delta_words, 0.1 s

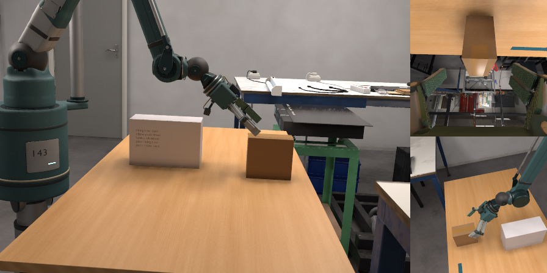R 200 331 1645, 74 67 -5, 7 0 100, 164. Camera 507, 1 22 98, 100 -4 0

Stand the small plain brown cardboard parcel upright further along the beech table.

R right 21 down 36 near 1 tipaway 0 close 38
